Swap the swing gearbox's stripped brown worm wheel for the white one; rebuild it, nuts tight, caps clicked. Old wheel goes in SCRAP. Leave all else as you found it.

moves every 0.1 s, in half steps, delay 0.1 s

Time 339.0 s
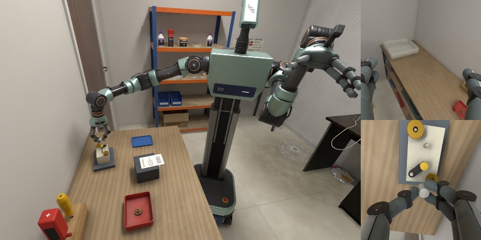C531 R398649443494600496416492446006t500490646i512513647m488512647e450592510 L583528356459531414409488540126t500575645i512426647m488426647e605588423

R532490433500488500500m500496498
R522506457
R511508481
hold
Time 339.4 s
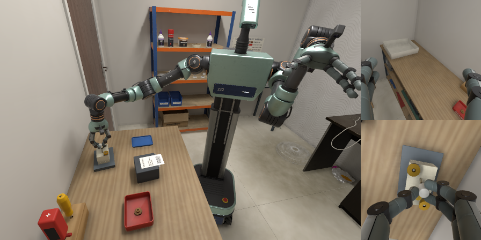C531 R403649432494600496419493441006t500490646i512513647m488512646e454598499 L583529356459531414409488540126t500575645i512426647m488426647e605588423

hold
R503498503
hold
R503502503500498500500
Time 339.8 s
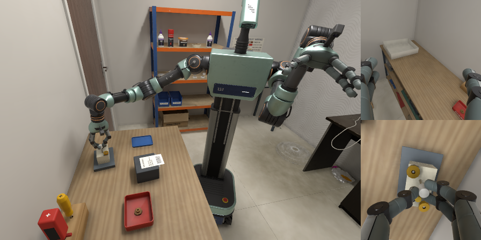C531 R403650433494600496419493441006t500490646i512513647m488512646e454598499 L583528357459531414409488540126t500575645i512426647m488426647e605588423

R504508506
R504510506
R503506503
R502504501
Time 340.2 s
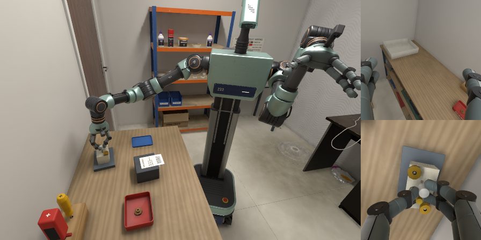C531 R403652433494600496420493441006t500490646i512513647m488512646e454598500 L583528356459531414409488540126t500575645i512426647m488426647e605588423

R502504501
R504504501
R503506503
hold
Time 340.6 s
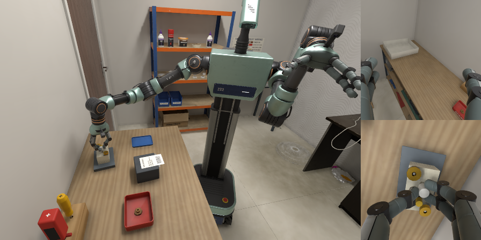C531 R403653433494600496420493441006t500490646i512513647m488512646e455599499 L583528356459531414409488540126t500575645i512426647m488426647e605588423

hold
hold
R504500501
R503504503
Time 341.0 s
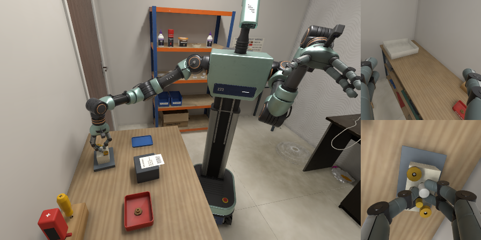C531 R403654433494600496420493441006t500490646i512513647m488512646e455599499 L583528356459531414409488540126t500575645i512426647m488426647e605588423

hold
hold
hold
R502498501t500503499i500497499m500498499
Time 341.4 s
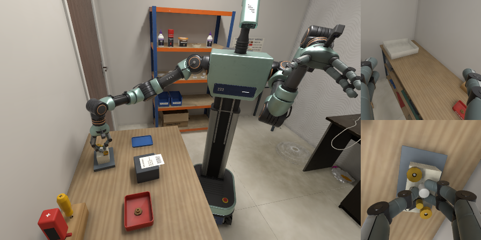C531 R403654433494600496420493441006t500490646i512513647m488512646e455599499 L583528356459531414409488540126t500575645i512426647m488426647e605588423

Rt500501500i500499500m500499500
Rt500498500i500502500m500502500
Rt500497500i500503500m500503500
Rt500496500i500504500m500504500
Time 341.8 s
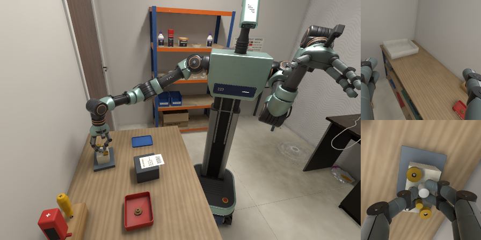C531 R403655433494600496420493441010t500488646i512515647m488513646e455600499 L583528356459531414409488540126t500575645i512426647m488426647e605588423

Rt500496500i500504500m500505500
Rt500495500i500502500m500503500
R503496503i500499500m500501501
Ri500499500
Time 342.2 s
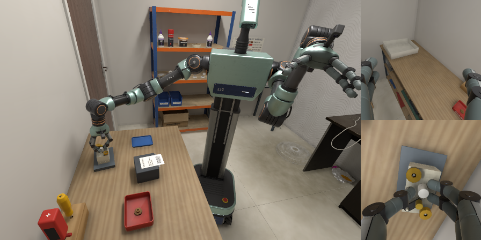C531 R403655433494600496420493441019t500482646i512518647m488517646e455600499 L583528356459531414409488540126t500575645i512426647m488426647e605588423

hold
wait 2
R504488501
R504472501
R499464502500502500500
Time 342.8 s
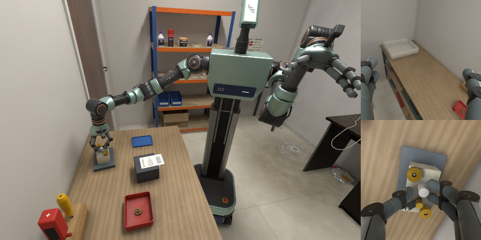C531 R403653433494600496420493441019t500481646i512517647m488517647e455599499 L583528356459531414409488540126t500575645i512426647m488426647e605588423

R494472498501506498500
R487484493503510497500
R481494489505516493500
R479498486505518493500
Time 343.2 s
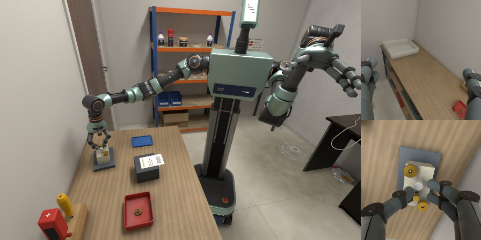C531 R400649431497600498416496447019t500481646i512517647m488517647e455597492 L583528357459531414409488540126t500575645i512426647m488426647e605588423

R487502489504514495500
R495506496
R499510502
R502512505
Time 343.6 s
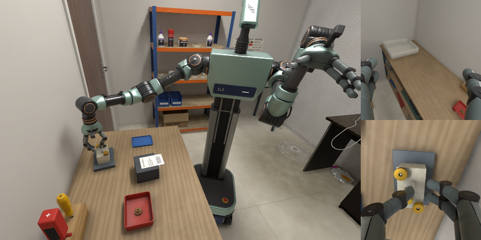C531 R398650430500600499412499452018t500482646i512517647m488517647e456594485 L584528356459531414409488540126t500575645i512426647m488426647e605588423

R501516503
R499518502t500499500
R499520502
R499520502t500498501
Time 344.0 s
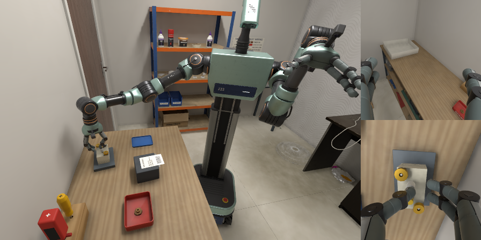C531 R398651430500600499412500452017t500483644i512517647m488517647e457594484 L584528357459531414409488540126t500575645i512426647m488426647e605588423

Rt500498502
R499516502
R499508502t500497503
R499500502
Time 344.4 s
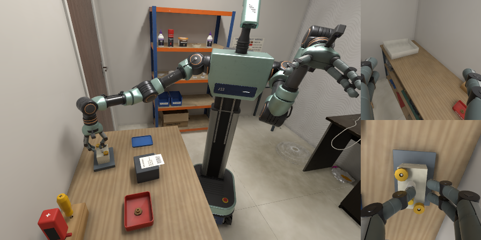C531 R398651430500600500412500452017t500483645i512517647m488517647e457594484 L584528357459531414409488540126t500575645i512426647m488426647e605588423

R499490502
R501486504t500497502
Rt500499501
Rt500501499
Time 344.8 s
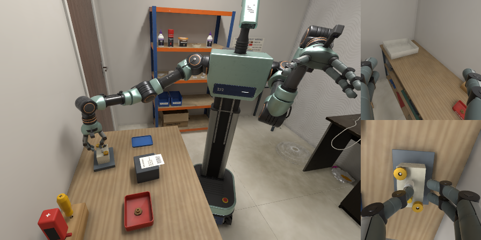C531 R398649430500600500412499452020t500480647i512517647m488517647e456594485 L583528356459531414409488540126t500575645i512426647m488426647e605588423

hold
R504496501
Rt500501499
R502494501t500497500i500503500m500504500
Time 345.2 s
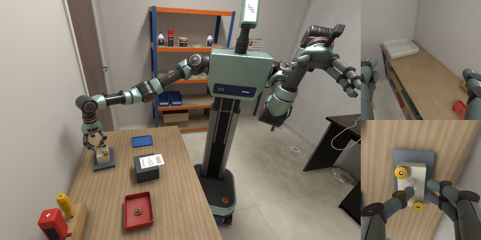C531 R398649430499600500412499452019t500482646i512517647m488517647e456594485 L583528356459531414409488540126t500575645i512426647m488426647e605588423

R503472503t500489500i500512500m500512500
R504448506500502500500t500480500i500519500m500520500
R506434524t500478500i500522500m500522500
R510434542
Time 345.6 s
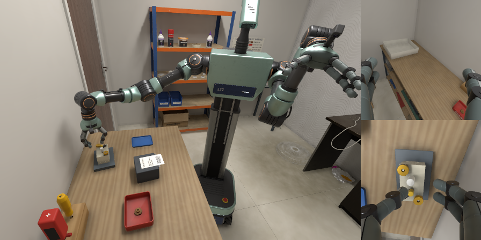C531 R398640431499600500412499453053t500464646i512534647m488534647e454592488 L583528356459531414409488540126t500575645i512426647m488426647e605588423

R514434562
R515436571
R515446565
R514456550
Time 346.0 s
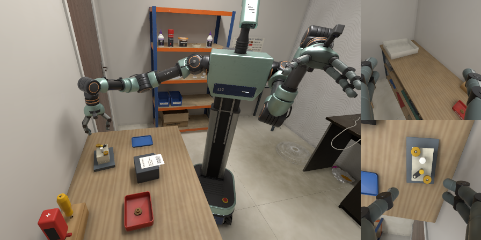C531 R400628444498600500412498452069t500456646i512542647m488542647e447585507 L583528357458531414409488540126t500575645i512426647m488426647e605588423

R511474527
hold
hold
hold
